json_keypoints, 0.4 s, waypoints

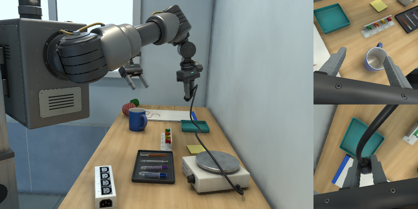R 691 -124 174, 15 -6 -99, -99 6 -15, 21. L 560 78 198, 2 -71 -71, -100 -3 0, 76. Base. Camera -258 -818 407, 70 67 -24, 70 -72 4
{"right": {"points": [672.7, -117.2, 292.5, 711.2, -125.5, 177.3, 670.5, -123.2, 170.9]}, "left": {"points": [557.7, 162.6, 282.5, 512.2, 76.2, 197.9, 608.0, 78.9, 197.9]}, "base": [0.0, 0.0, 0.000]}

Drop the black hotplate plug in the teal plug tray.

{"right": {"points": [700.8, -134.7, 219.0, 713.6, -131.7, 99.3, 694.6, -121.7, 99.4]}, "left": {"points": [558.0, 162.5, 282.4, 512.5, 76.1, 197.8, 608.3, 78.8, 197.7]}, "base": [0.1, 0.0, 0.000]}
